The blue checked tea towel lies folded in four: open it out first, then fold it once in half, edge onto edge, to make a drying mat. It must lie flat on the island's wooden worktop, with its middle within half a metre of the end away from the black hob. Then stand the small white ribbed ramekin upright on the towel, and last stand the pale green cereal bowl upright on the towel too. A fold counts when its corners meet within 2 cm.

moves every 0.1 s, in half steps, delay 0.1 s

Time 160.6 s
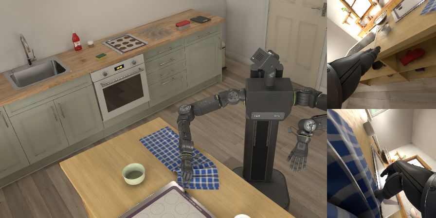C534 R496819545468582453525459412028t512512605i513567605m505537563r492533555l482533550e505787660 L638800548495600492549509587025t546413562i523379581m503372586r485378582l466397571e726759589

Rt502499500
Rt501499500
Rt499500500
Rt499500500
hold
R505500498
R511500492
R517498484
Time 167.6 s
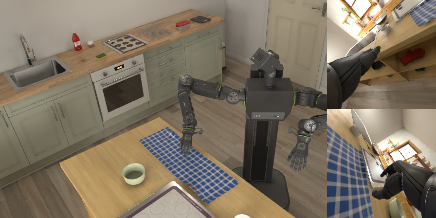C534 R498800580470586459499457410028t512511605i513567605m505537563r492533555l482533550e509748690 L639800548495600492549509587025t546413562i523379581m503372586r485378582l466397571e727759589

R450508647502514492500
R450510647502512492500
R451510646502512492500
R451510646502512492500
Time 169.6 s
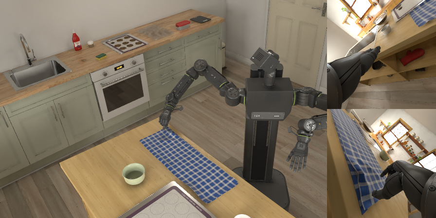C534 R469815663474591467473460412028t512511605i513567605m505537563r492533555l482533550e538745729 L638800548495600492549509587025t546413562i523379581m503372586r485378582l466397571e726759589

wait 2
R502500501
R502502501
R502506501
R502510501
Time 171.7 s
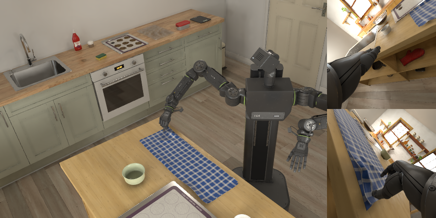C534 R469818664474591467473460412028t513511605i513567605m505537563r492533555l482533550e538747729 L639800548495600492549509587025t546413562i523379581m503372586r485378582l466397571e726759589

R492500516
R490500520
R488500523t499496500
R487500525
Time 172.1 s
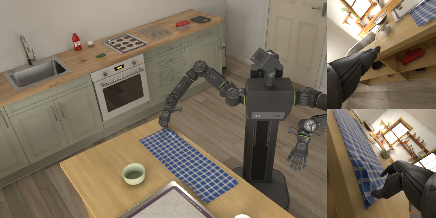C534 R467818665474591467473460412028t515512605i513567605m505537563r492533555l482533550e537747729 L639800548495600492549509587025t546413562i523379581m503372586r485378582l466397571e726759589

R488500523t498496499
R489500521
R493500514t498496499
Rt498497500
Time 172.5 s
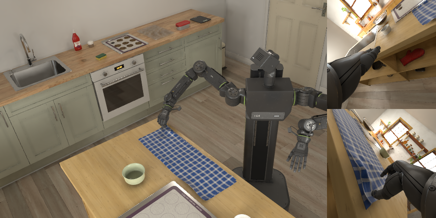C534 R465818669474591467473460412029t514511604i513567605m505537563r492533555l482533550e537747729 L639800548495600492549509587025t546413562i523379581m503372586r485378582l466397571e726759589

R499500506
hold
R501500503
Rt499498501
hold
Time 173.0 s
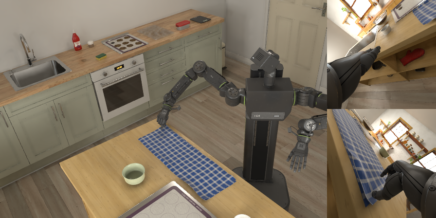C534 R465818670474591467473460412029t513510604i513567605m505537563r492533555l482533550e537747729 L639800548495600492549509587025t546413562i523379581m503372586r485378582l466397571e726759589

R502496501
R502488501t499498500
R501474498
R500454491t499499500
R502440483t500501500
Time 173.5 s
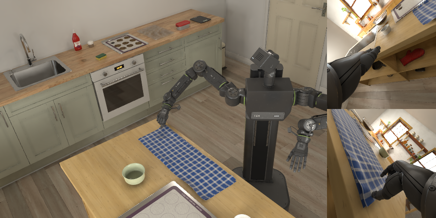C534 R465816670474591467473460412031t512509605i513567605m505537563r492533555l482533550e537746729 L638800548495600492549509587025t546413562i523379581m503372586r485378582l466397571e726759589

R501430471t501502500
R500430464
R500436464
R500450469
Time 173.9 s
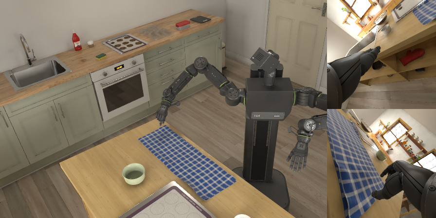C534 R464806665474591467473461412029t512510605i513567605m505537563r492533555l482533550e538739726 L638800548495600492549509587025t546413562i523379581m503372586r485378582l466397571e726759589

R501468480
hold
hold
hold
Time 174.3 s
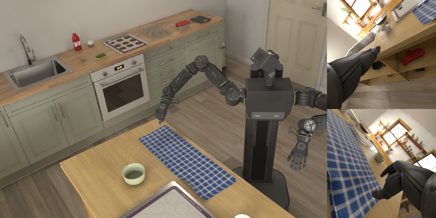C534 R464801662474591467473461412029t512511605i513567605m505537563r492533555l482533550e539735724 L638800548495600492549509587025t546413562i523379581m503372586r485378582l466397571e726759589

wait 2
Rt500497500i501505501m499500505
Rt500490501i503512501m499506523
Rt500483499i504515500m499529538
Rt500483498i503515498m501549534
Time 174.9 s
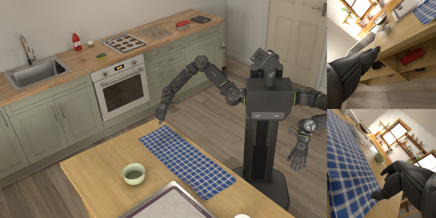C534 R464801662474591467473460412041t512504606i515577606m504539579r492533555l482533550e539735724 L638800548495600492549509587025t546413562i523379581m503372586r485378582l466397571e726759589

Ri502510498m501544518
Ri503505499m500523503
Rm500510500
hold
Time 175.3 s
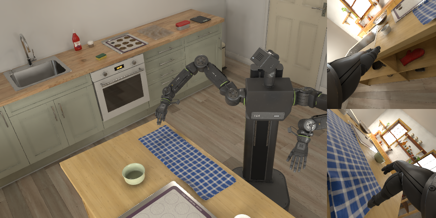C534 R464801662474591467473460412081t512490603i518589604m505586605r492533555l482533550e539735724 L638800548495600492549509587025t546413562i523379581m503372586r485378582l466397571e726759589

Rm500503500
hold
Re496482485
Re491464469
Re486450453
Re482446442
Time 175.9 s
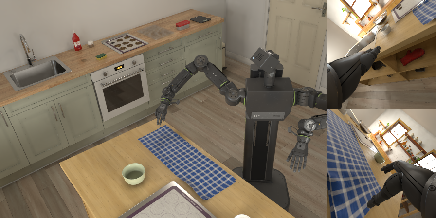C534 R464801662474591467473460412081t512490603i519589604m505590606r492533555l482533550e538733722 L638800548495600492549509587025t546413562i523379581m503372586r485378582l466397571e726759589

R503498499t500506502i501498501m500498500e481446435
R509496482t500512501i501493501m500492500e487456446
R521492459499502497500t500515501i500488501m500488500
R535488426i500489500m500489500
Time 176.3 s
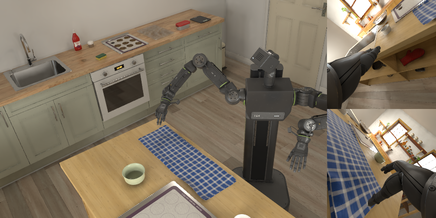C534 R465801661474591467473460412078t512495605i520586605m505587606r492533555l482533550e535725713 L638800548495600492549509587025t546413562i523379581m503372586r485378582l466397571e726759589

R548484401498502495500t500509500i500490500m500489500
R557482383498500495500t500511500i500490500m500488500
R560480371499500493500t500511500i500489500m500488500
R562478368499500493500t500504500i500490500
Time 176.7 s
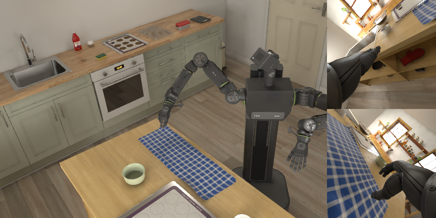C534 R470799647476591467471461413049t512510605i520571606m505571606r492533555l482533550e536722710 L638800548495600492549509587025t546413562i523379581m503372586r485378582l466397571e726759589

R563478366497502492500t500503500i500495500m500494500
R563478366497502492500t500502499i500498499m500498499
R563478366497502492500t501508498i500496499m500496499r500501499l500500499
R564478364497500492500t500501500i500499500m500499500r500500501l501500500
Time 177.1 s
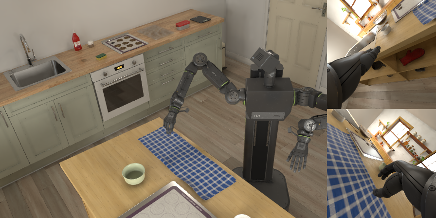C534 R480796626479592467469462413033t512516605i520562605m505562605r492533555l482533550e533724710 L639800548495600492549509587025t546413562i523379581m503372586r485378582l466397571e726759589

R564476364496500494500t500503500i500497500m500498500r500501500
R564476364496500494500t500498500i500501500m500501500r500500501
R563476366t500498500
R567478368498500495500m500501500
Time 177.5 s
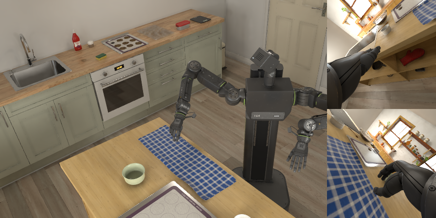C534 R489794604483593466467463413028t513520604i520559605m505561605r492534555l483533550e521739709 L638800548495600492549509587025t546413562i523379581m503372586r485378582l466397571e726759589

R570480370498498495500
R576486372497496496500
R579490374499492497500
R583494376500490500500
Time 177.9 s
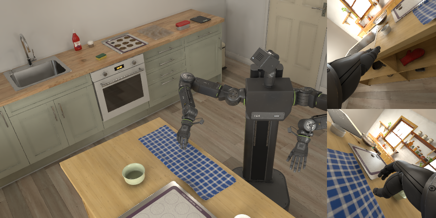C534 R500791583486593466467463413031t513517604i520561605m505561605r492534556l483533550e509752694 L638800548495600492549509587025t546413562i523379581m503372586r485378582l466397571e726759589

R584496377500490500500
R587496376500490500500
R589496377501488498500
R589496377501488498500e529592331
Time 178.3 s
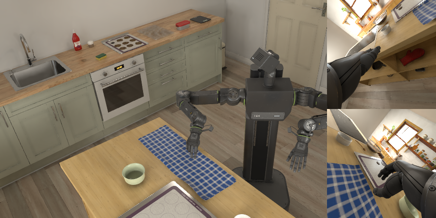C534 R512790563488593466471464411031t513517604i520561605m505561605r492534556l483533550e503771671 L638800548495600492549509587025t546413562i523379581m503372586r485378582l466397571e726759589

R591496378500488500500
R592496376500488500500
R592496376502488501500e560524354
R590496375502488501500
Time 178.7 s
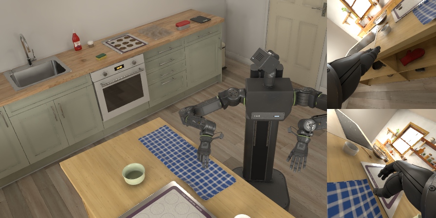C534 R526790544492594466476465409031t513517604i520561605m505561605r492534556l483533550e508784645 L638800548495600492549509587025t546413562i523379581m503372586r485378582l466397571e726759589

R589496377500488500500
R589496377499488502500
R588498379499488502500
R585498380499488502500
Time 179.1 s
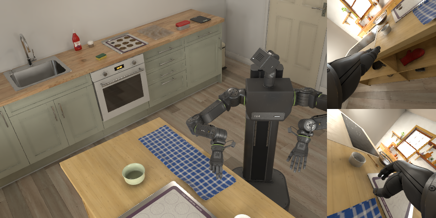C534 R539790524494594468482467407031t513517604i520561605m505561605r492534556l483533550e519785624 L639800548495600492549509587025t546413562i523379581m503372586r485378582l466397571e727759589

R581502384500488500500
R569514394
R558528406500494500500
R541542422497496501500
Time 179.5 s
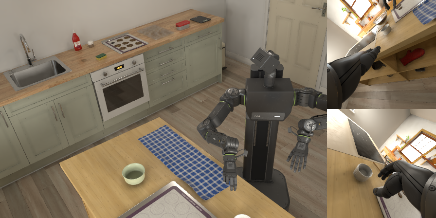C534 R552790505496595468488468406031t513517604i520561605m505561605r492534556l483533550e534783608 L639800548495600492549509587025t546413562i523379581m503372586r485378582l466397571e727759589

R530550437
R517548453
R510540467
R503526481
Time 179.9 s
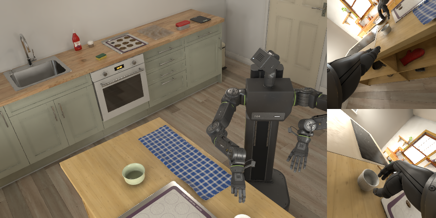C534 R559797493496595468490468406031t513517604i520561605m505561605r492534556l483533550e546782601 L639800548495600492549509587025t546413562i523379581m503372586r485378582l466397571e727759589

R499514493
hold
hold
hold
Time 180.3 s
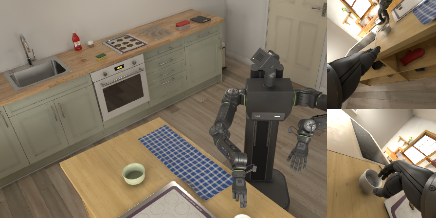C534 R559801491496595468490467406031t513517604i520561605m505561605r492534556l483533550e549782600 L639800548495600492549509587025t546413562i523379581m503372586r485378582l466397571e727759589

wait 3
R498498504
hold
hold
R501514498
R502532492
R503552486
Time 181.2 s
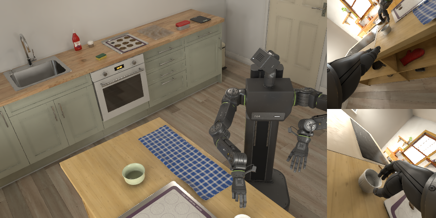C534 R559801491496594467490467406031t513517604i520561605m505561605r492534556l483533550e549782600 L639800548495600492549509587025t546413562i523379581m503372586r485378582l466397571e727759589

R502564483
R502564483
R498560486
R499546488
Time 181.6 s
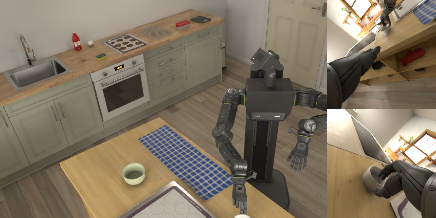C534 R559810488496595468490467406031t513517604i520561605m505561605r492534556l483533550e553784598 L639800548495600492549509587025t546413562i523379581m503372586r485378582l466397571e727759589

R499534493
hold
R500508500
R500502504
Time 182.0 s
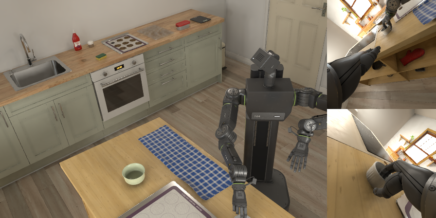C534 R559817485496594467490467406031t513517604i520561605m505561605r492534556l483533550e557785597 L639800548495600492549509587025t546413562i523379581m503372586r485378582l466397571e727759589

Rt500502500i500498500m500498500
Rt500505500i500496500m500496500
R500498504m500496500
Rt500504500i500496500m500496500
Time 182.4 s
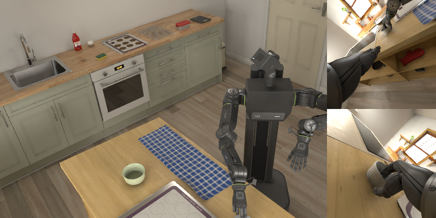C534 R559817485496594467490467406027t513519604i520559605m505560605r492534556l483533550e558785597 L639800548495600492549509587025t546413562i523379581m503372586r485378582l466397571e727759589

Rt500503500i500496500m500496500
Rt500503500i500496500m500496500
Rt500503500i500496500m500496500
Rt500503500i500496500m500496500
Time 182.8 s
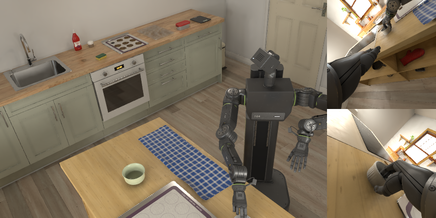C534 R559817485496594467490467406018t513524604i520554605m505554605r492534556l483533550e558785597 L639800548495600492549509587025t546413562i523379581m503372586r485378582l466397571e727759589

Rt500504500i500496500m500496500
Rt500504500i500495500m500496500
Rt500504500i500501500m500496500
Rt500504500i500501500m500495500
